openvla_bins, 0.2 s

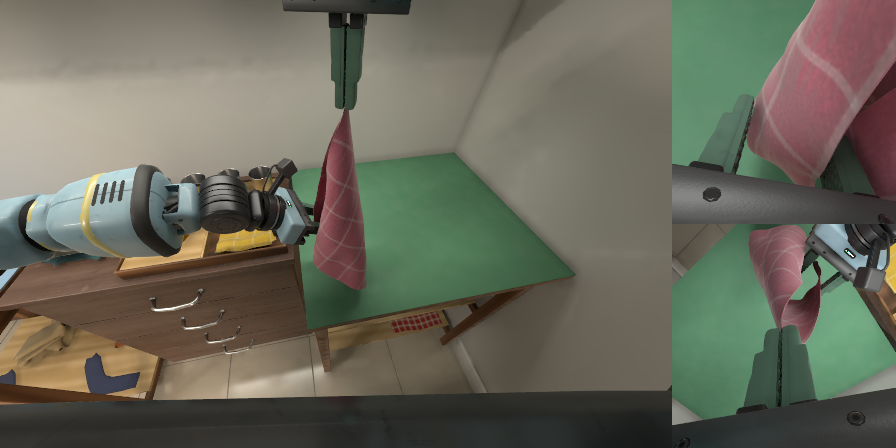R 12 -150 263, 0 66 75, -97 -18 16, 1. L -18 -7 486, 74 11 67, 44 67 -59, 45. Base. Camera 513, 0 -66 -75

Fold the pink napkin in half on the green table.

128 128 128 128 128 128 0 122 128 131 128 128 128 37 128 128 128
